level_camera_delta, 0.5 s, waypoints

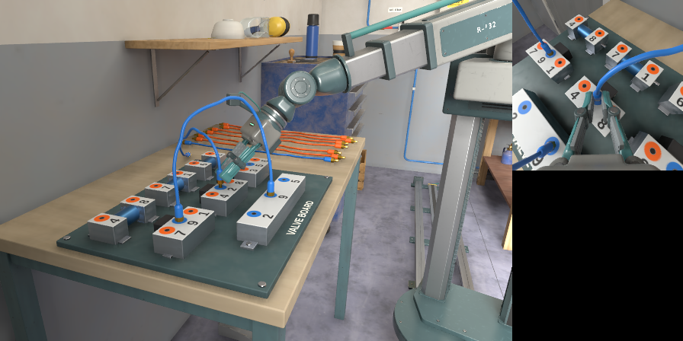R -62 276 752, -65 70 -30, -42 0 91, 12. Base. Camera 355, 0 34 94, 100 0 0

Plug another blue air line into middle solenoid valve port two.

R498518499502500497488 B500500500
